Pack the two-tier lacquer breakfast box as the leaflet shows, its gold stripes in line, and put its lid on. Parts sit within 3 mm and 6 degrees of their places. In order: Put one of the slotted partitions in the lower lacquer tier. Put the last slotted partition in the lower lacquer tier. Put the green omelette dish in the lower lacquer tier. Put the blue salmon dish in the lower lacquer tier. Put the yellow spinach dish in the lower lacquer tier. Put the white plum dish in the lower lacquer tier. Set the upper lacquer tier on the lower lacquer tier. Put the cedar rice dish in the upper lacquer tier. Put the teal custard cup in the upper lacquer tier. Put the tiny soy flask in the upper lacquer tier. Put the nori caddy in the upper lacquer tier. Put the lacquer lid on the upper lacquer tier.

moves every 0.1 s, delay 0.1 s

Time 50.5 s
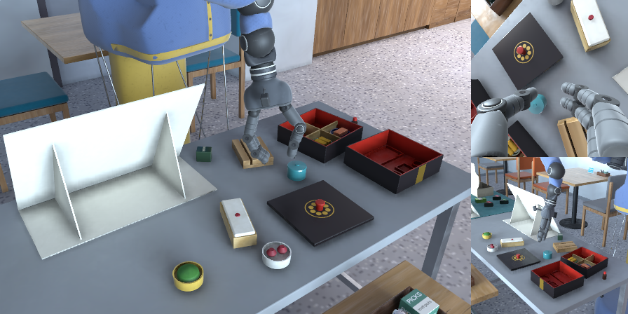C531 R526640483520594473404524512043t500466677i515531678m485532678e419511478

R468500458495499499500e451519497
R469499457495499499500e453519499
R470499457496499501500e455526499
R470499455496499501500e461522501
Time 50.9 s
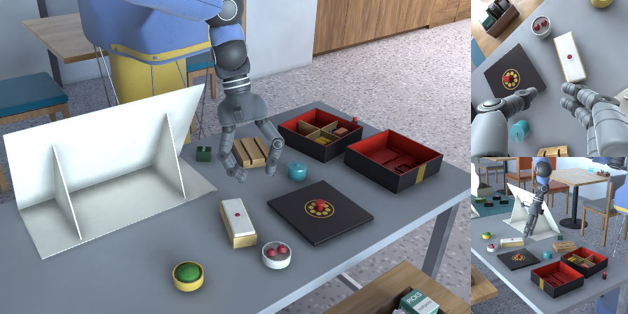C531 R512641463522592468404526508043t500466677i515531678m485532678e396521476

R471500455496499502500e468513503
R473498455496499502500e473507504
R473499455496499502500e477508504
R473498454496499503500e479506504
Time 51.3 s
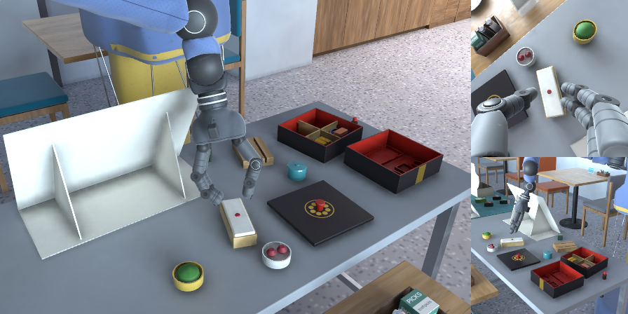C531 R499641442520591464403523505043t500466677i515531678m485532678e381527477

R473498455497499503500e484507503
R474498455497499503500e483515502
R474499455497499503500e483518502
R474500457497499503500e488511502
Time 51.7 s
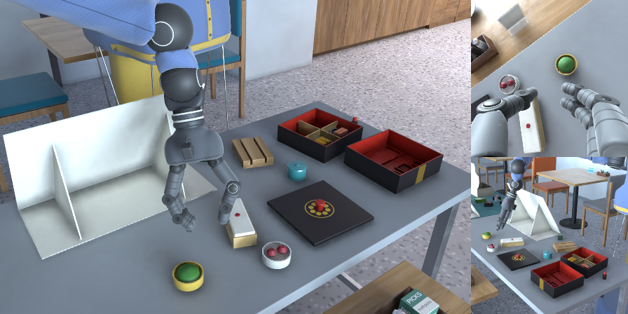C531 R487641421516591461402518502043t500466677i515531678m485532678e373530479

R481499468497499502500e495504501
R488497480
R495497491
hold
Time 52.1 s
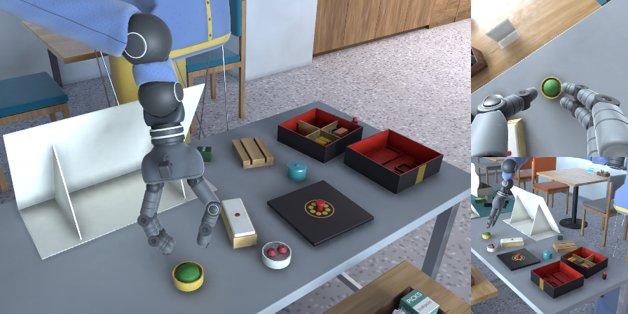C531 R480641408515590459401516500043t500466677i515531678m485532678e369533479

R500498501
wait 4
R501497502
hold
hold
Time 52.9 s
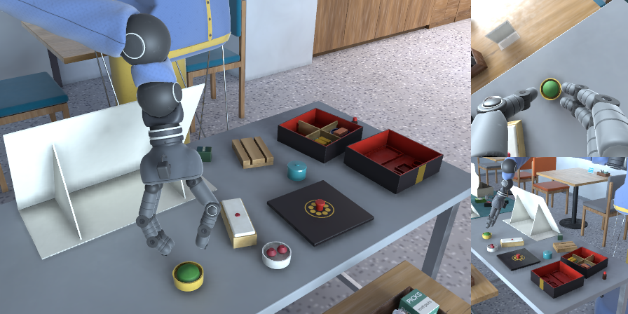C531 R479641408515590459401516500043t500466677i515531678m485532678e368533479

hold
R501500500503500502500
R501502498507500503500
R502504495512500505500
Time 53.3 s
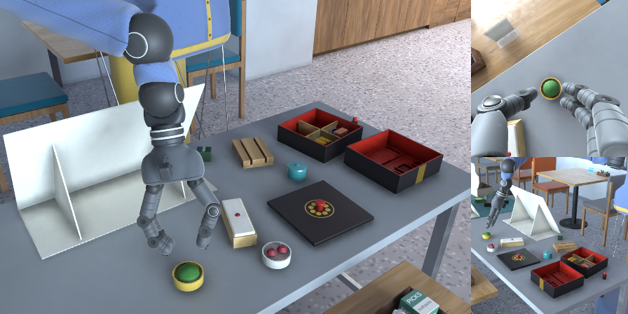C531 R480642408513592462401514501043t500466677i515531678m485532678e370533479

R502506493518500507500
R504507492521500507500
R503509492520500507500
R502510495514500505500
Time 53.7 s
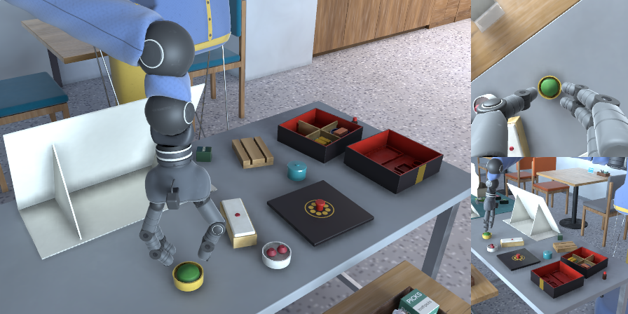C531 R481646405504599488400505503043t500466677i515531678m485532678e387531475

R502511498508500503500
R500509500504500502500
R500506502
hold
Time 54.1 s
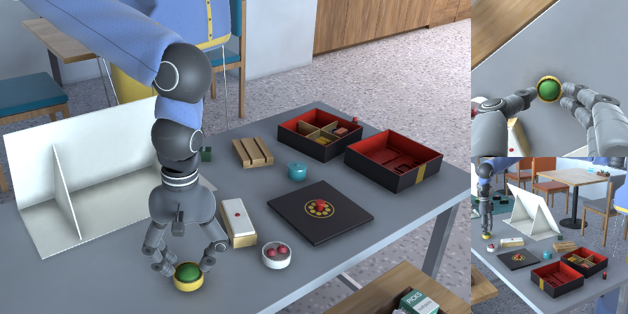C531 R481651404500600500400500503043t500466677i515531678m485532678e401534473

R499499501
hold
hold
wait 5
R499500502
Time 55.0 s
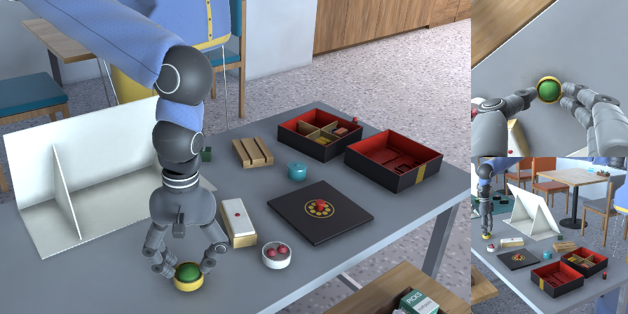C531 R481652404500600500400500503043t500466677i515531678m485532678e401534473

R499502502
R500502502
hold
hold
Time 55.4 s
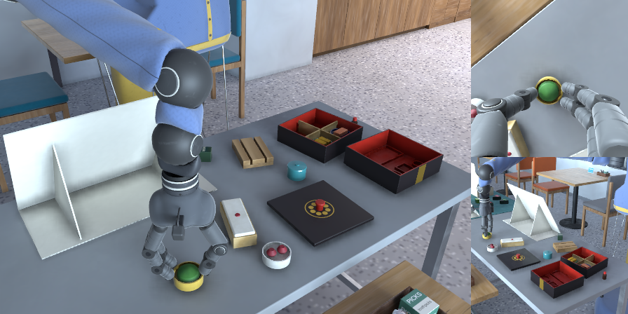C531 R481653404500600500400500503043t500466677i515531678m485532678e401535473

Rt500505500i500496500m500495500
Rt500506500i500490500m500490500
Rt500506500i500495500m500495500
Rt500506500i500495500m500494500
Rt500502499i500499499m500498499
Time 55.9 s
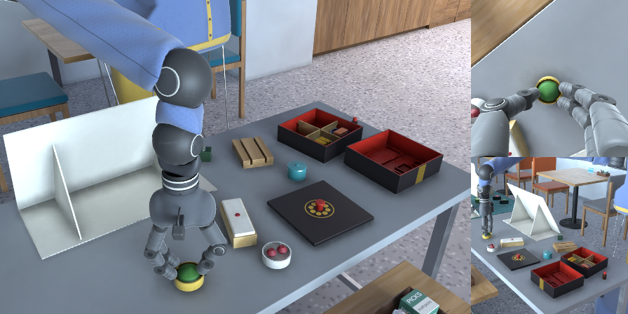C531 R481653404500600500400500503033t500471677i515526678m485526679e401535473

Rt500505498i500496499m500495499
Rt500509497i500493498m500492498
Rt500511496i500492497m500491497
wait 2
R500492501t500511497
R500485502
R504479509499498500500
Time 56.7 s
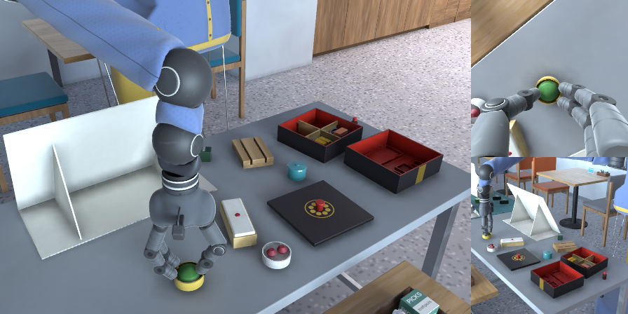C531 R481653404500600500400500503032t500472677i515526678m485526679e401534473

R509476519499495500500
R517477532500491500500e500487502
R523482543500488500500e504488501
R526485547500487500500e504491501
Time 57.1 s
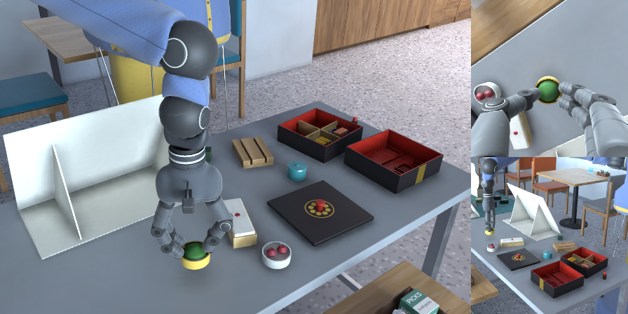C531 R485643412500600499400500496032t500472677i515526678m485526678e398529474

R526485547500486500500
R525485548500486500500
R525485548500486500500
R525485548501486501500
